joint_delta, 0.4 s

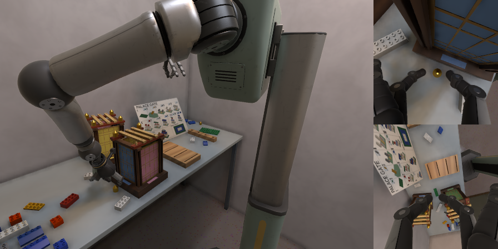R joints 136 46 -131 109 -76 27 -12, 499 -303 489, -1 0 -100, -92 39 1, 12, tips 0 -16 145, 23 102 129, 0 14 147, -23 101 131. L joints 65 36 -116 78 -25 5 140, 509 144 54, 8 -44 -89, -99 -17 0, 41, tips 0 30 145, 23 -102 129, 0 -28 147, -23 -102 130. Torso joints 914. Base. Camera -96 644 604, 42 -84 -34, -89 -46 4

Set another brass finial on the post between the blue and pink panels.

R500500500500500500500499t500500500i500500500m500500500r500502498 L465479502451520512482495t500498500i500500500m500504499r500499499 B500500500
